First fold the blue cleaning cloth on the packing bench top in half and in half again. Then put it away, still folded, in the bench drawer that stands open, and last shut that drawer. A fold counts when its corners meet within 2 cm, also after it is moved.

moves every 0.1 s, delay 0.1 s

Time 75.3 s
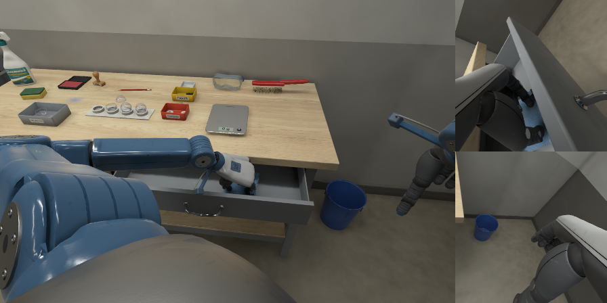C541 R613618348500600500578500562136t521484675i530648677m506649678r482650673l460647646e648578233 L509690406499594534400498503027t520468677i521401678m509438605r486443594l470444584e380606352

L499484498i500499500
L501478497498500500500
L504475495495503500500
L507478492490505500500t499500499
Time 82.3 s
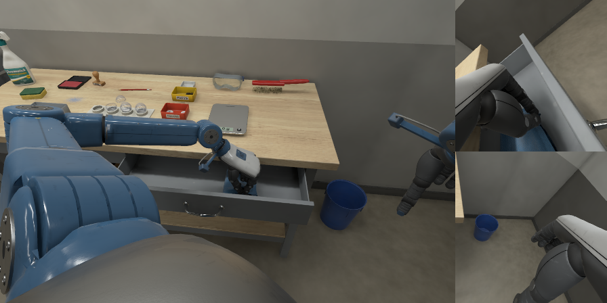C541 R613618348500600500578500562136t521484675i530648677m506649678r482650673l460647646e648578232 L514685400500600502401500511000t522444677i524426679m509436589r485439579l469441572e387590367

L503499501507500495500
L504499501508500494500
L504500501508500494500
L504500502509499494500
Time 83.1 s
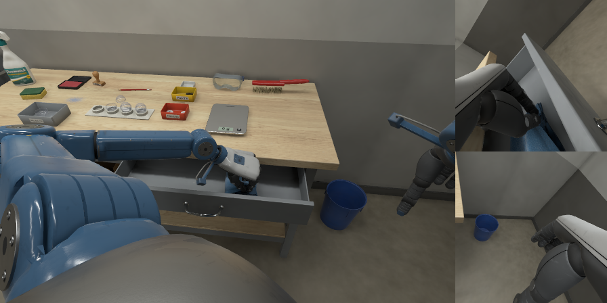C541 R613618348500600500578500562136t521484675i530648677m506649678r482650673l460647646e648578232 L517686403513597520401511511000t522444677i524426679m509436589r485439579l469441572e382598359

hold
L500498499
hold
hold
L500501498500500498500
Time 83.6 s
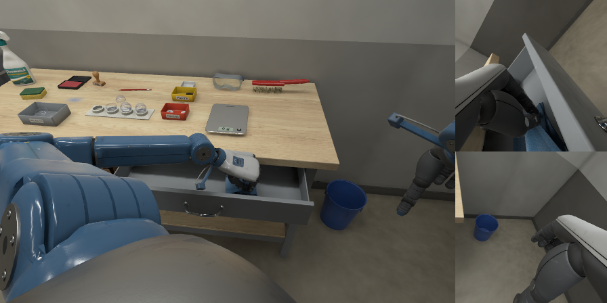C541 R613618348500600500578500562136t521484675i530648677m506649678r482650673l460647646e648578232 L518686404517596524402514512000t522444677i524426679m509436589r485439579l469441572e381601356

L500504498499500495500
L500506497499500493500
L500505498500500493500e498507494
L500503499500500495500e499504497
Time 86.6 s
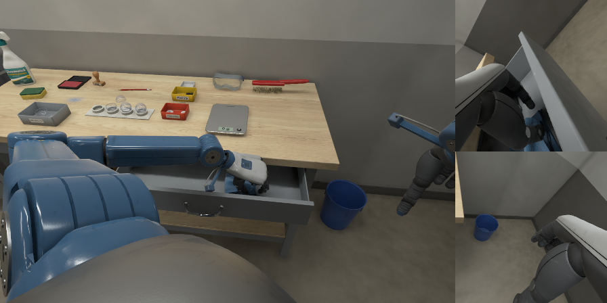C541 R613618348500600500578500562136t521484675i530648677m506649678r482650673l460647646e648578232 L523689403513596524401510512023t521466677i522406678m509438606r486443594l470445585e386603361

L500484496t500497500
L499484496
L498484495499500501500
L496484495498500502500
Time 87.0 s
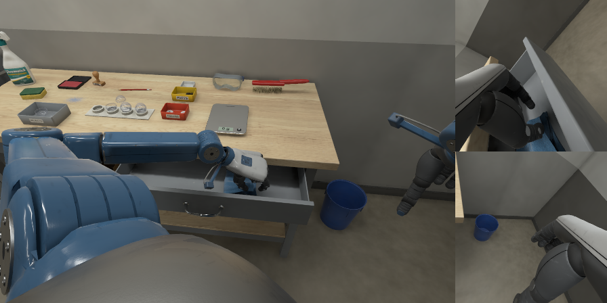C541 R613618348500600500578500562136t521484675i530648677m506649678r482650673l460647646e648578232 L523682401513596524401510512019t521462677i522405678m509438606r486443594l470445585e385599361

L492485496494500504500
L488486497490500506500
L486487498488501508500
L486488497488501509500
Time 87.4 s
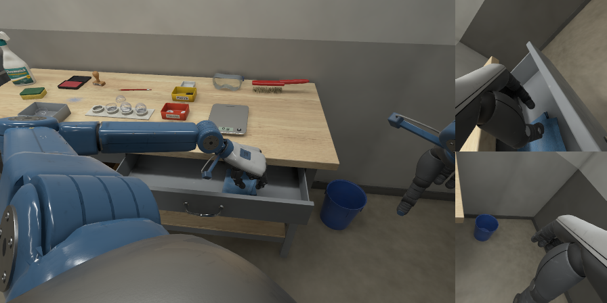C541 R613618348500600500578500562136t521484675i530648677m506649678r482650673l460647646e648578232 L519678400507599515401506511019t521462677i522405678m509438606r486443594l470445585e384594363

L490492498492501506500
L496496498496500503500
hold
hold
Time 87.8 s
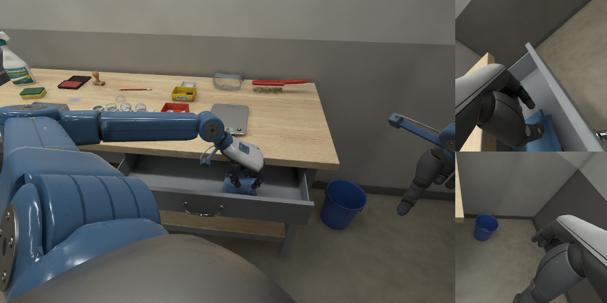C541 R613618348500600500578500562136t521484675i530648677m506649678r482650673l460647646e648578232 L516676399501600505401500511019t521462677i522405678m509438606r486443594l470445585e386589366

L496506503506494501500t500502500i500498500
L493513508511489501500t500505500i500494500
L491517510514486501500t500505500
L492516510514486501500i499496500
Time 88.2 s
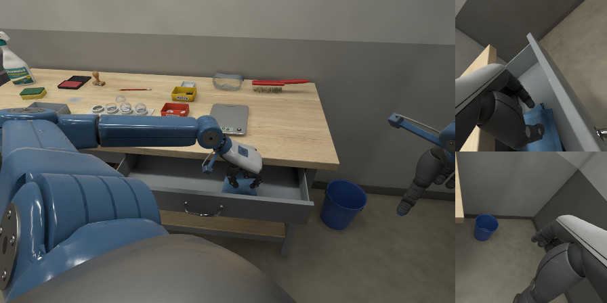C541 R613618348500600500578500562136t521484675i530648677m506649678r482650673l460647646e648578232 L513680403498599516400498499026t521466677i522401678m509438606r486443594l470444585e384592363

L495517508510490501500
L497519506505494500500t500501500
L498520504
R500500500 L498521503
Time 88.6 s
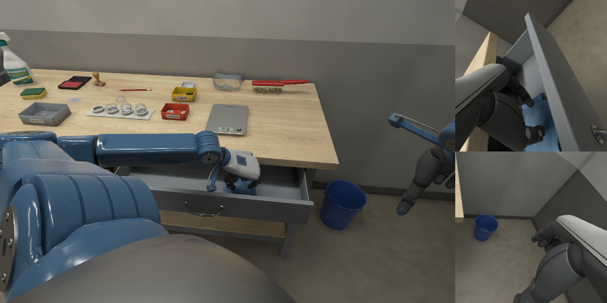C541 R613618348500600500578500562136t521484675i530648677m506649678r482650673l460647646e648578233 L512686406495596528401498490027t521468677i521400678m509438606r486443594l470445584e383601359

L499513503
L500505502498501501500
L499502501499506501500i500499500
L499502501501512501500
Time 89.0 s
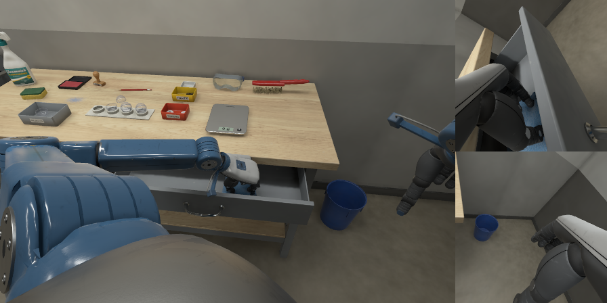C541 R614618348500600500578500562136t521484675i530648677m506649678r482650673l460647646e648578233 L512690406496596528400498491027t521468677i521400678m509438606r486443594l470445584e383604357

L498502500502516501500i500498500
R499499499 L498501499502518501500i500498501
L497501498503518500500
L497502498503518500500i500498501
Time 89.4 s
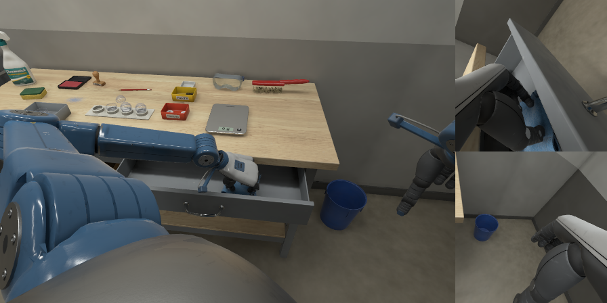C541 R613619348500600500578500562136t521484675i530648677m506649678r482650673l460647646e648578232 L512690406503594533401498516027t521468677i521400678m509438605r486443594l470444585e385587366

L497502497503518500500
L497500498503516500500i500498500e513471518
R501499499 L498495498502510499500e501495502
L498488497e495506494
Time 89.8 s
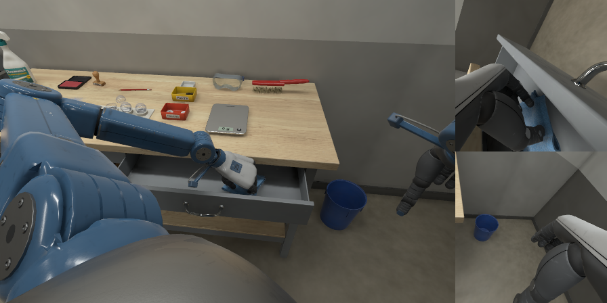C541 R613618348500600500578500562136t521484675i530648677m506649678r482650673l460647646e648578232 L512690406512592536407498536027t521467677i521399678m509438605r486443594l470444585e386578370

L499482497i500498500e494506493
L500481498499500501500e495510493
L503486499498494501500i500501500e497516493
L505493499497487501500e502516497
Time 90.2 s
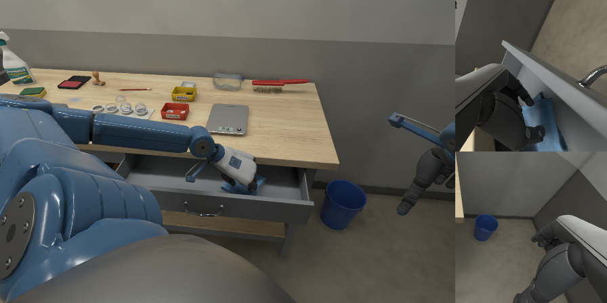C541 R613618348500600500578500562136t521484675i530648677m506649678r482650673l460647646e648578232 L512684406511593535406498534028t521468677i521398678m509438605r486443594l470444585e383585365

L506498498496483501500e504513500
L506498498496483500500
L506498498496484500500
L505498498496484500500
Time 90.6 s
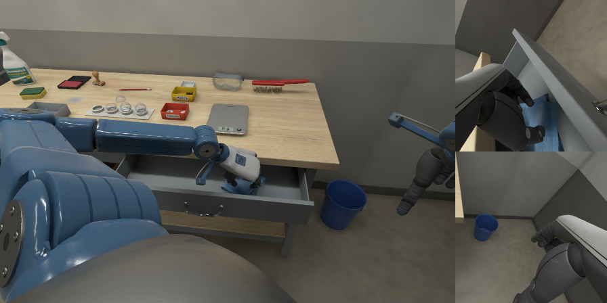C541 R613618348500600500578500562136t521484675i530648677m506649678r482650673l460647646e648578232 L514684405501595531401498511028t521468677i521398678m509438605r486443594l470444585e384592363

L505499498496483500500
L505502499497484500500
L504508500498489500500
L501514501498494500500
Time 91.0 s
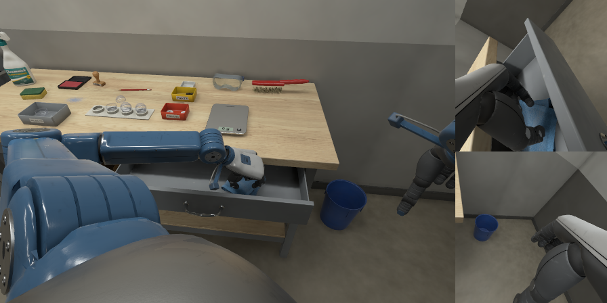C541 R613618348500600500578500562136t521484675i530648677m506649678r482650673l460647646e648578233 L516684405496596528400498492028t521468677i521398678m509438605r486443594l470445584e385601361

L499518502
L499517502
L499511502
R500499498 L499504501498501500500
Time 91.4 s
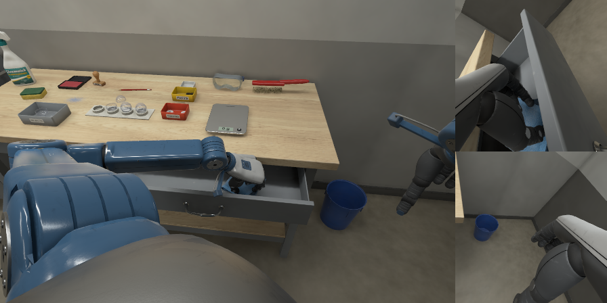C541 R613618348500600500578500562136t521484675i530648677m506649678r482650673l460647646e648578233 L517690405495596528401498489028t521468677i521399678m509438605r486443594l470445584e386607358

L498502501499507501500
L498501500501513501500
L498501500502516501500
L498502498503517501500
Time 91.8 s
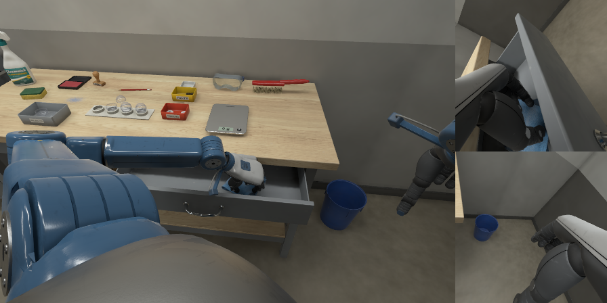C541 R613618348500600500578500562136t521484675i530648677m506649678r482650673l460647646e648578233 L517690405499595530400499501028t521468677i521399678m509438605r486443594l470444585e386602361

L497502498503518501500
L496501497503518500500
L496501497503518500500
L496501498504517500500
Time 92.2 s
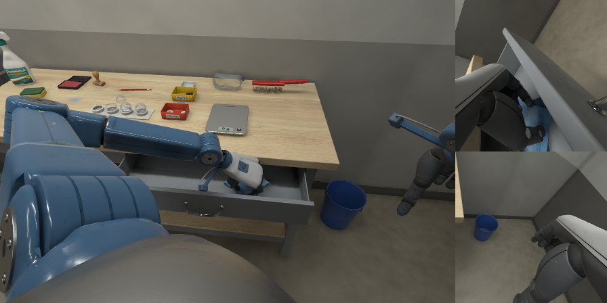C541 R613618348500600500578500562136t521484675i530648677m506649678r482650673l460647646e648578232 L517690405507594534403498525027t521468677i521400678m509438605r486443594l470444585e388586369

L496496499503511500500e513466517
L496490498e502489503
L497486497e492506493
L498482497e492508492
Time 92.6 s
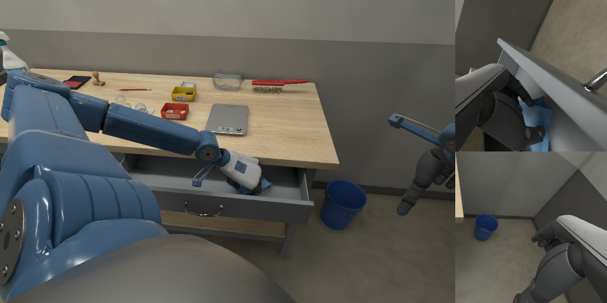C541 R613619348500600500578500562136t521484675i530648677m506649678r482650673l460647646e648578232 L516689405512592536407497536028t521468677i521399678m509438605r486443594l470444585e391574374

L499481497499500500500e496505495
L501485496495495501500e501498501
L504489495492491501500
L504491495490489502500
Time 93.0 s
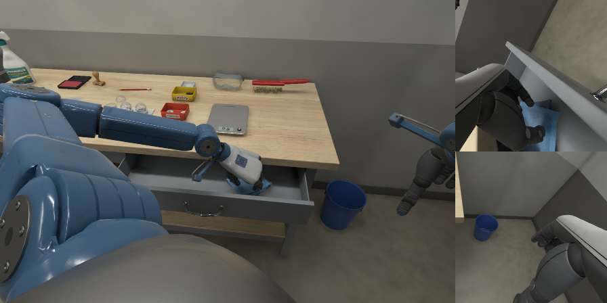C541 R613618348500600500578500562136t521484675i530648677m506649678r482650673l460647646e648578232 L517682404509595531405499531028t521468677i521399678m509438605r486443594l470444585e387579371

L503492494489489502500
L503491494489488501500
L503491493490488501500
L504491493490488501500
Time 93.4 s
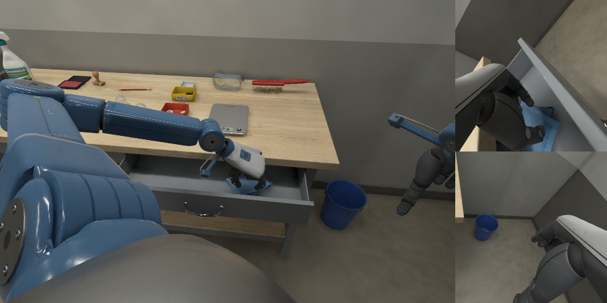C541 R613619348500600500578500562136t521484675i530648677m506649678r482650673l460647646e648578232 L518680402503598519401500516028t521468677i521399678m509438605r486443594l470444585e389577372

L503492494491490501500
L501494496494494501500
L500497497498498500500
hold
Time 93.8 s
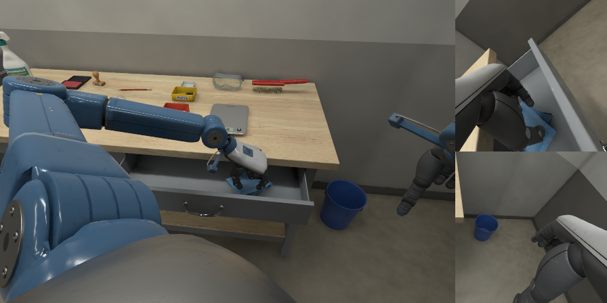C541 R613618348500600500578500562136t521484675i530648677m506649678r482650673l460647646e648578232 L519678399500600508400500505028t521468677i521399678m509438605r486443594l470444585e390576373

hold
L500503502505496501500
L501508506509493502500
L502508507510492501500
L501507506508493501500e505506503
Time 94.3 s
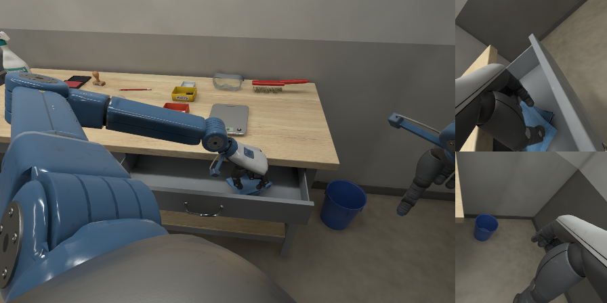C541 R613618348500600500578500562136t521484675i530648677m506649678r482650673l460647646e648578232 L519680401498599514400498500028t521468677i521399678m509438605r486443594l470444585e392574375

L501507505507494501500e500523496
L500508506505495501500e499532492
L499512505502496501500e499533491
L498516504
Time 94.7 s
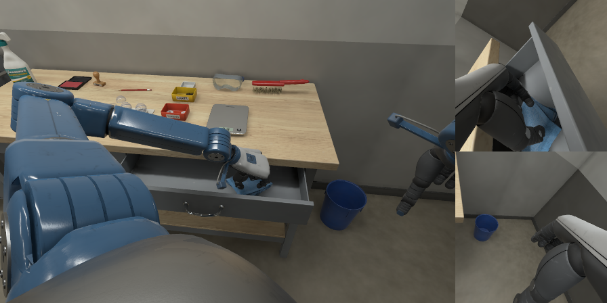C541 R613618348500600500578500562136t521484675i530648677m506649678r482650673l460647646e648578233 L521683404496596526400498491028t521468677i521399678m509438605r486443594l471445584e392582374

L498518504498499501500
R500499499 L499518503
L498514503l499500502
hold
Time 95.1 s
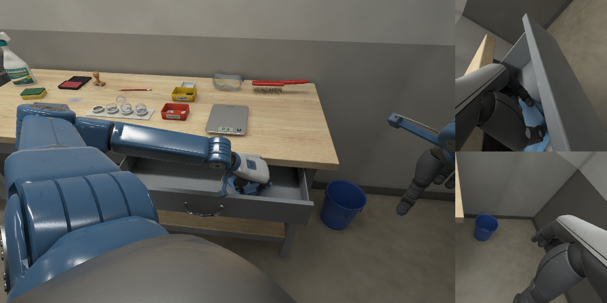C541 R613619348500600500578500562136t521484675i530648677m506649678r482650673l460647646e648578233 L521689405495596529401499490028t521468677i521399678m509438605r486443594l470445584e391592370

L497501502498505501500
L497501501500511502500l499499501
L498501500501516502500
L497501499502517502500
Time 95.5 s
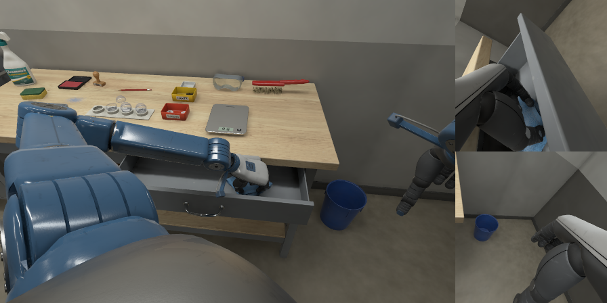C541 R613618348500600500578500562136t521484675i530648677m506649678r482650673l460647646e648578233 L521690405498595530400499497028t521468677i521399678m509438605r486443594l470445585e392589372

R500499499 L496501499502517501500
L496502497503517500500l501500499
L496501497503518500500
L495501497503517500500
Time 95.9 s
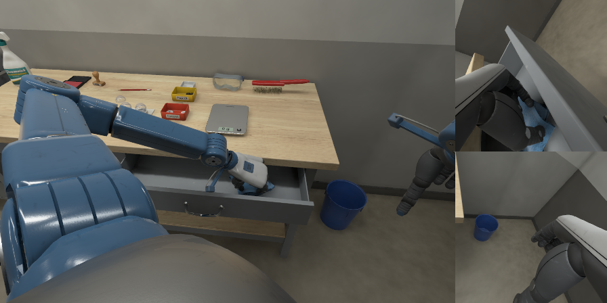C541 R613619348500600500578500562136t521484675i530648677m506649678r482650673l460647646e648578232 L521691405507593535403498524027t521468677i521400678m509438605r486443594l470444585e395575378

L496495499502512500500
L498488498
L499482498
L499480498
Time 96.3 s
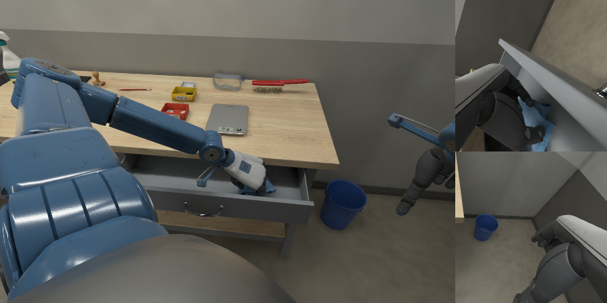C541 R613619348500600500578500562136t521484675i530648677m506649678r482650673l460647646e648578232 L520689405512592536407498537028t521468677i521399678m509438605r486443594l470444585e397569379

L501485498499495501500
L504493498497488501500
L507498497496484501500
L507499498496483500500
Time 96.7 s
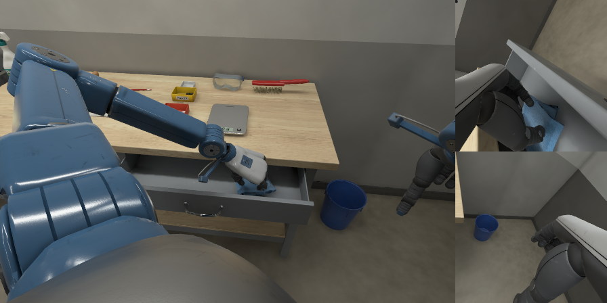C541 R613618348500600500578500562136t521484675i530648677m506649678r482650673l460647646e648578232 L521684405507594534404497527028t521468677i521399678m509438605r486443594l470444585e397566380

L506499498496483500500
L505501498497484501500
L504506498498488501500
R500499498 L501512500
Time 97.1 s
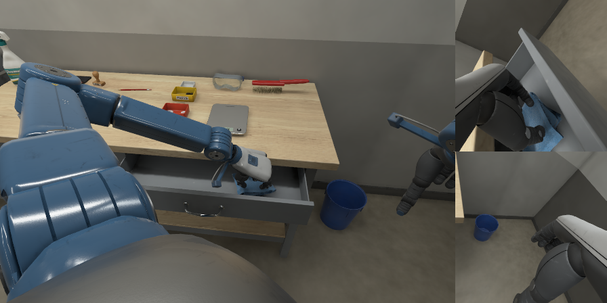C541 R613618348500600500578500562136t521484675i530648677m506649678r482650673l460647646e648578232 L523684404500595530400498507028t521468677i521399678m509438605r486443594l470444584e396574379

L499516501499498500500
L499517501
L498513501l499501501
hold
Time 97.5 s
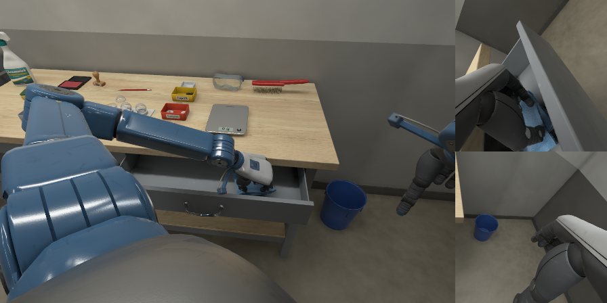C541 R613618348500600500578500562136t521484675i530648677m506649678r482650673l460647646e648578233 L524689405498595531400498502028t521468677i521399678m509438605r486443594l470444584e396584376

L497501498500503501500
L497502496501508501500
L497502495502511500500
L497502495502512500500l501499500
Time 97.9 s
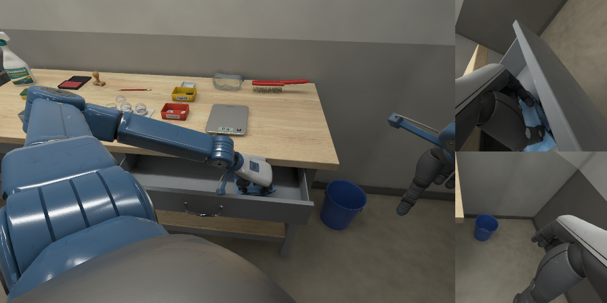C541 R613619348500600500578500562136t521484675i530648677m506649678r482650673l460647646e648578232 L524690404500595531400498506027t521468677i521399678m509438605r486443594l469445585e396583377

L496502494502512500500
L496501494503512500500
L497502493503512500500
L497501493502512500500
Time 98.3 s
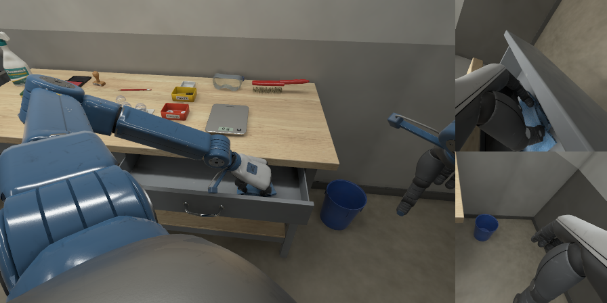C541 R613619348500600500578500562136t521484675i530648677m506649678r482650673l460647646e648578232 L524690403506594534403498522027t521468677i521399678m509438605r486443594l470444585e396578378

L497496495501509500500
L498489497t501501500
L499483497
L499480497
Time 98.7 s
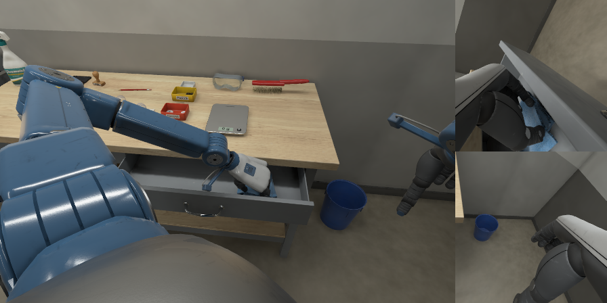C541 R613619348500600500578500562136t521484675i530648677m506649678r482650673l460647646e648578232 L523688402510593536406498534028t521468677i521399678m509438605r486443594l470444585e397571379

L500481496496496501500t500499500
L500485496490492502500
L501487496486489502500
L501487496486488502500
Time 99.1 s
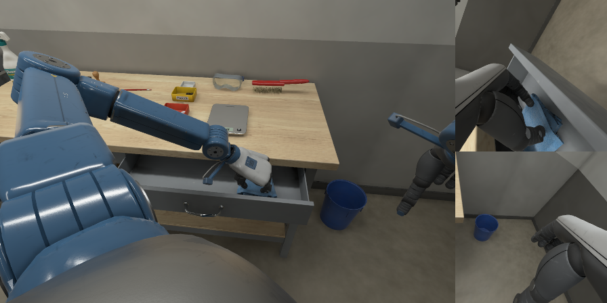C541 R613618348500600500578500562136t521484675i530648677m506649678r482650673l460647646e648578232 L523682401507595530404498529028t522468677i521399678m509438605r486443594l470444585e397566380

L501487496486487502500
L501488496486488501500
L501491497490492501500
hold
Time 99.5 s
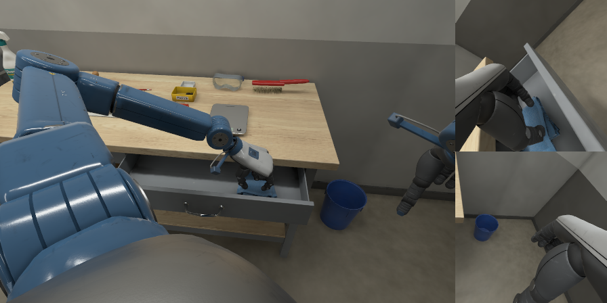C541 R613618348500600500578500562136t521484675i530648677m506649678r482650673l460647646e648578232 L524678399502599511401500511028t522468677i521399678m509438605r486443594l470444585e398565380

L500498498500499500500
hold
hold
L500503500503496497500t500501500i500499500
